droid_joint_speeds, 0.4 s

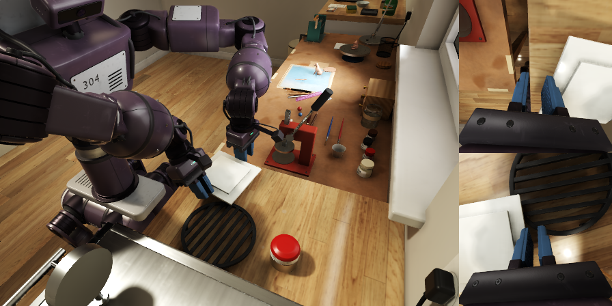R joints 122 49 -121 126 53 -64 126, 576 -115 54, 51 -11 -85, -18 -98 2, 12. L joints 93 47 -79 103 -97 82 -113, 609 67 47, 1 3 -100, -17 -99 -3, 24. Torso joints 180. Camera 859 -494 585, -35 67 -66, 90 43 -5

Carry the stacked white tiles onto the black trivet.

[-0.02, 0.23, -0.08, 0.01, 0.10, -0.14, 0.23, 0.83, 0.14, -0.47, -0.01, -0.65, 0.07, 0.03, -0.73, 0.71, 0.000]
